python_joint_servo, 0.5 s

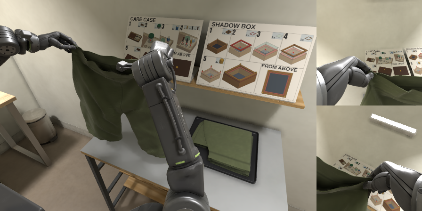R joints 125 55 -72 89 81 -62 40, 558 -235 552, 60 36 -72, 76 2 65, 0, tips 14 35 106, 19 45 106, 3 40 107, -10 38 102, -24 40 92. L joints 135 42 -87 88 85 -61 79, 556 110 552, 45 -60 -66, -89 -25 -38, 0, tips 18 -46 99, 18 -54 106, 4 -46 104, -11 -44 102, -23 -46 92. Torso joints 617. Base. Camera 71 -469 782, 72 34 -60, 40 -91 -3
right.servo_j([2.186, 0.953, -1.263, 1.554, 1.422, -1.078, 0.697])
right.gripper.move(0.000)
right.move_thumb(0.014, 0.035, 0.106)
right.move_index(0.019, 0.045, 0.106)
right.move_middle(0.003, 0.040, 0.107)
right.move_ring(-0.010, 0.038, 0.102)
right.move_little(-0.024, 0.040, 0.092)
left.servo_j([2.363, 0.725, -1.514, 1.536, 1.482, -1.071, 1.384])
left.gripper.move(0.000)
left.move_thumb(0.018, -0.046, 0.099)
left.move_index(0.018, -0.054, 0.106)
left.move_middle(0.004, -0.046, 0.104)
left.move_ring(-0.011, -0.044, 0.102)
left.move_little(-0.023, -0.046, 0.092)
torso.move(0.617)
base.move(0.000, 0.000, 0.000)

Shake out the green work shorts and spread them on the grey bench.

right.servo_j([2.186, 0.953, -1.263, 1.553, 1.423, -1.079, 0.696])
right.move_thumb(0.021, 0.083, 0.071)
right.move_index(0.014, 0.015, 0.089)
right.move_middle(0.005, 0.024, 0.096)
right.move_ring(-0.010, 0.039, 0.103)
right.move_little(-0.023, 0.041, 0.092)
left.servo_j([2.363, 0.725, -1.514, 1.535, 1.483, -1.072, 1.383])
left.move_thumb(0.019, -0.072, 0.078)
left.move_index(0.016, -0.025, 0.092)
left.move_middle(0.004, -0.038, 0.099)
